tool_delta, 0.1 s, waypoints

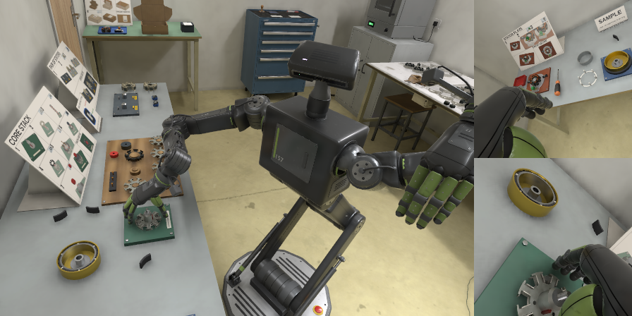R -230 746 734, 1 100 0, -96 1 -27, 94, tips 15 -9 124, 21 100 125, 4 101 125, -13 100 122, -27 97 106. L 337 336 409, 0 100 0, 76 0 65, 96, tips 15 12 123, 21 -106 124, 4 -106 125, -13 -107 122, -28 -104 102. Base. Camera 774, 4 56 83, 100 -7 0

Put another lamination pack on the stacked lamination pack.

R499500491499501498497t501502501i500501500m500498500r500500500l500502499 L500500500500500500500 B500500501
